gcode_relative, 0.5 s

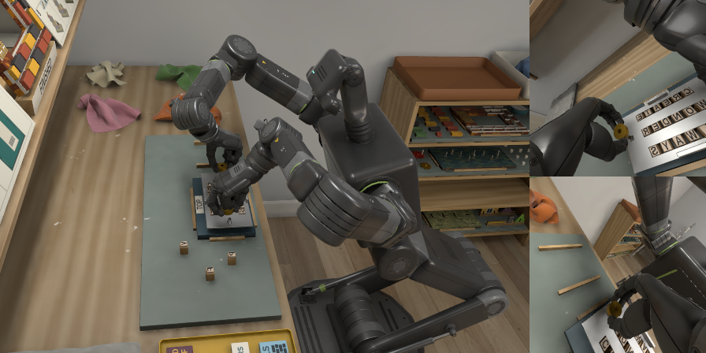R 434 -101 83, -1 0 -100, -88 -47 1, 21, tips 15 28 124, 23 65 125, 5 63 125, -10 43 56, -22 42 51. L 441 91 96, 0 0 -100, -100 -9 0, 21, tips 15 -30 124, 24 -67 125, 6 -65 125, -10 -43 56, -22 -42 51. Base. Camera 592 1049 894, -19 -79 -58, -98 18 8

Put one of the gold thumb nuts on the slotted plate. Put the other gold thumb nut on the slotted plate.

T1 G91 G1 X0.0 Y0.0 Z0.0 A0.0 B0.0 C0.0 S6.1
T2 G91 G1 X-3.6 Y-2.2 Z-10.9 A0.0 B-0.2 C1.9 S6.0
